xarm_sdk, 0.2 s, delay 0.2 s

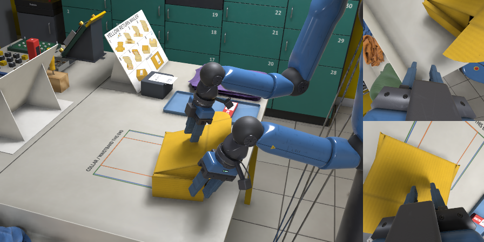R 493 -23 145, 24 0 -97, 47 -87 12, 36. L 450 262 151, 47 -1 -88, -80 -43 -42, 36. Base. Camera 438 1120 877, 7 -86 -51, -100 -9 2
right.set_servo_cartesian([492.7, -23.0, 145.5, 173.1, -12.0, 29.8])
right.set_gripper_position(323)
left.set_servo_cartesian([449.6, 261.8, 151.4, -154.6, -12.1, -67.1])
left.set_gripper_position(324)
base.move(0.0, 0.0, 0.0)

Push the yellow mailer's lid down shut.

right.set_servo_cartesian([493.2, -6.1, 114.7, 170.6, -4.7, 64.5])
right.set_gripper_position(324)
left.set_servo_cartesian([458.2, 266.0, 149.5, -154.4, 2.6, -98.5])
base.move(-0.1, 0.0, 0.0)
